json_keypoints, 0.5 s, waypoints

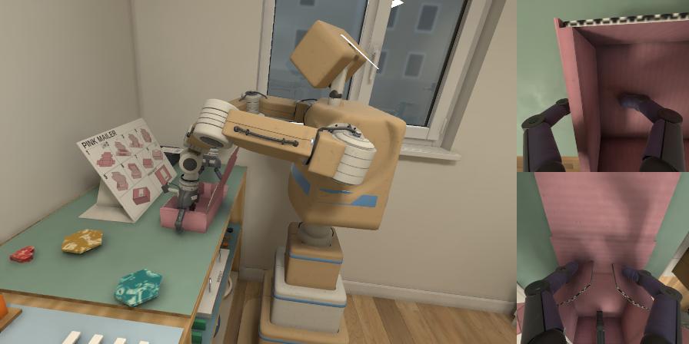R 441 -141 37, 1 25 -97, -100 2 0, 65, tips 0 -46 146, 0 35 136. L 451 101 14, 9 4 -99, -3 -100 -5, 43, tips 0 30 130, 0 -30 131. Base. Camera 181 822 530, 5 -93 -37, -99 -9 8
{"right": {"points": [440.1, -171.2, 153.0, 483.4, -141.9, 37.0, 398.6, -139.8, 36.9], "thumb": [0.0, -46.5, 146.0], "index": [0.0, 34.9, 136.5]}, "left": {"points": [439.7, 95.8, 133.5, 449.9, 69.6, 12.7, 451.6, 132.7, 15.6], "thumb": [0.0, 29.8, 129.6], "index": [0.0, -30.0, 130.8]}, "base": [0.0, 0.0, 0.000]}

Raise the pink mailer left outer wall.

{"right": {"points": [441.4, -139.8, 148.9, 466.3, -110.0, 32.9, 418.6, -108.7, 32.8], "thumb": [0.0, -21.2, 134.5], "index": [0.0, 15.6, 125.1]}, "left": {"points": [439.5, 93.8, 123.5, 449.7, 64.3, 1.5, 451.5, 140.0, 7.0], "thumb": [0.0, 42.9, 137.6], "index": [0.0, -30.1, 130.7]}}
